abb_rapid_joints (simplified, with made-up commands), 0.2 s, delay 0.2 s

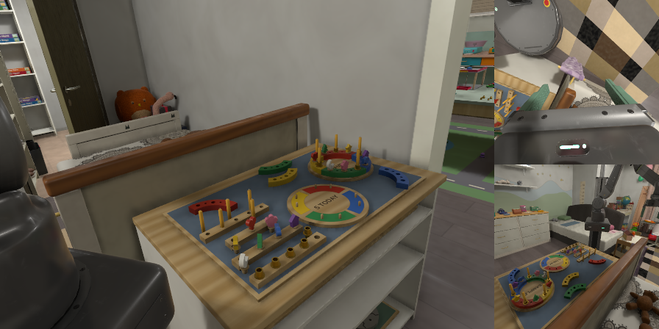R joints -69 31 92 0 57 69, 285 390 316, 0 0 -100, 0 100 0, 110. Torso joints 421. Base. Camera -69 -334 439, 87 31 -39, 31 -95 -9
MoveAbsJ [-69.1,31.0,92.3,-0.2,57.1,69.2], v10, fine, tool0;
g_MoveTo 110.0;
Set_torso [420.8];
Set_base [0.0,0.0,0.0];

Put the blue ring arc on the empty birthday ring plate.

MoveAbsJ [-69.1,31.0,92.4,-0.2,57.0,69.2], v300, fine, tool0;
Set_base [-59.8,-63.2,0.0];
